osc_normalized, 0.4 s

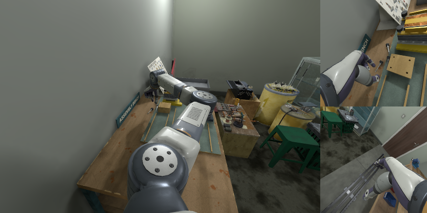R 625 1 271, 0 0 -100, 100 0 0, 96, tips 15 -12 123, 21 106 124, 4 106 125, -13 107 122, -28 104 102. L 117 880 111, 10 -5 -99, 47 -88 9, 16, tips 15 -25 124, 15 -69 126, 7 -43 74, -10 -40 66, -21 -39 59. Base. Head 83 31. Camera 61 89 552, 10 85 -52, 99 -12 0

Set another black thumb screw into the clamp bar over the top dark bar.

[0.000, 0.000, 0.000, 0.000, 0.000, 0.000, -1.00, 0.000, 0.000, 0.000, 0.000, 0.000, 0.000, 0.000, 0.000, 0.000, 0.000, 0.000, 0.000, 0.000, 0.000, 0.000, -0.116, 0.131, -0.260, -0.031, -0.118, 0.536, 0.67, 0.000, 0.000, 0.000, 0.000, 0.000, 0.000, 0.000, 0.000, 0.000, 0.000, 0.000, 0.000, 0.000, 0.000, 0.000, 0.000, 0.000, 0.000, 0.000, 0.000]
